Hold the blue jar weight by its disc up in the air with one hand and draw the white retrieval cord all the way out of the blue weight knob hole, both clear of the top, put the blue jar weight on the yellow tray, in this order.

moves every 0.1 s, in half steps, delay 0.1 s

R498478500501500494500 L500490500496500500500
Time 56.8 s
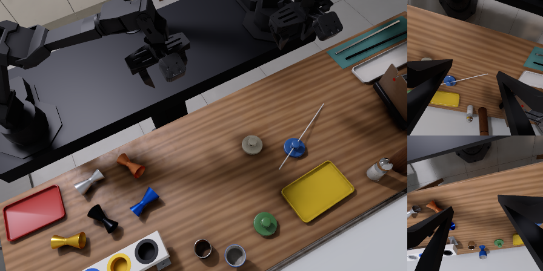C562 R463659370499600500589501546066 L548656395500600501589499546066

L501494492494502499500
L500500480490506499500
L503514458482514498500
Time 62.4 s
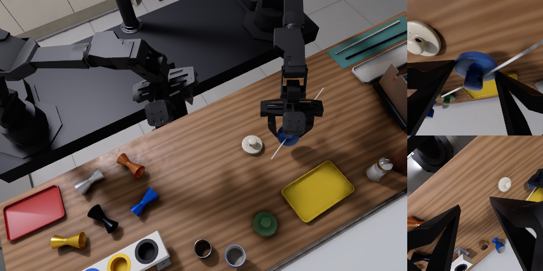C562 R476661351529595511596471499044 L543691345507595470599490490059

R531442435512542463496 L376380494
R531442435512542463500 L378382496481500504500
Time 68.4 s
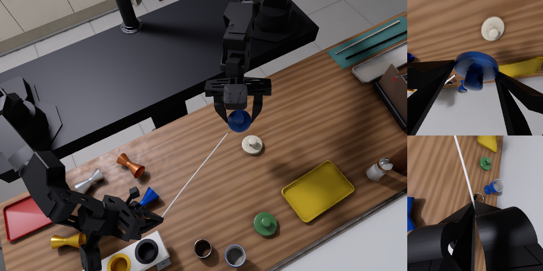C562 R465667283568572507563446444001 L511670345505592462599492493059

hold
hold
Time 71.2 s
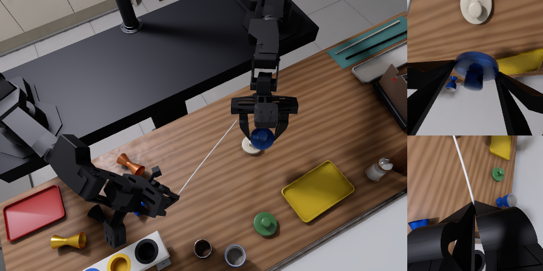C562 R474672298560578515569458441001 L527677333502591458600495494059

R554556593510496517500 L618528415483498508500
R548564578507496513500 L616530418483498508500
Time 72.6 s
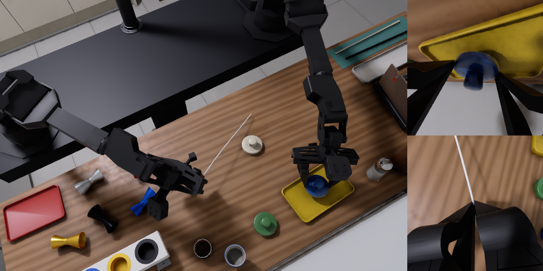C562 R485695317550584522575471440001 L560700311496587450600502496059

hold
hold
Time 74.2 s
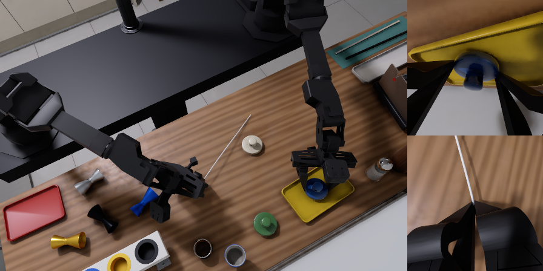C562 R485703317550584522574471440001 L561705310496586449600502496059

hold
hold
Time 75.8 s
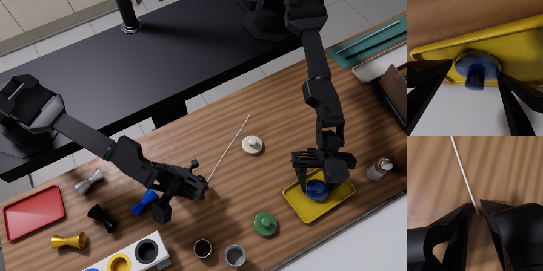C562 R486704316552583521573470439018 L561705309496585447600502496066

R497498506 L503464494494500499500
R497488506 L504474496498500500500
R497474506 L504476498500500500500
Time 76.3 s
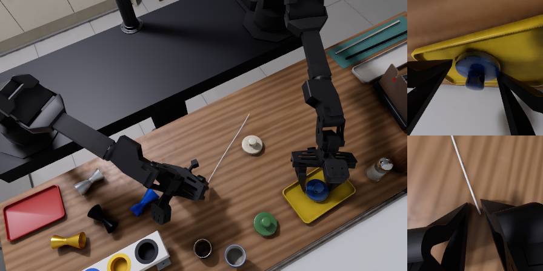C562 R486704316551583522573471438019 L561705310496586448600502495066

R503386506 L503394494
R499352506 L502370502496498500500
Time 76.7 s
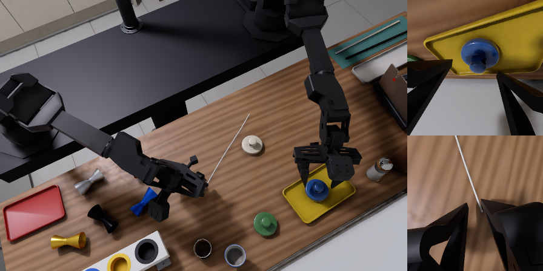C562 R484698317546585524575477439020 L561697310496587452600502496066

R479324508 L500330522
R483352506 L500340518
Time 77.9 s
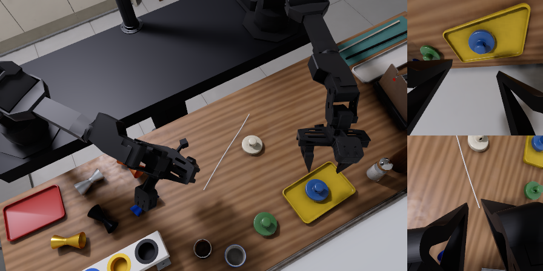C562 R481680319546585525577476440020 L560683315496588453600502496066

hold
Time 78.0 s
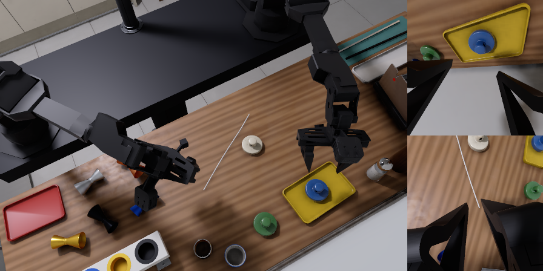C562 R481680319546585525577476440020 L560683315496588453600502496066

hold
hold
hold
hold
hold
hold
hold
hold
hold
hold
hold
hold
hold
hold
hold
hold
hold
hold
hold
hold
hold
hold
hold
hold
hold
hold
hold
hold
hold
hold
hold
hold
hold
hold
hold
hold
hold
hold
hold
hold
L502428500
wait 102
done
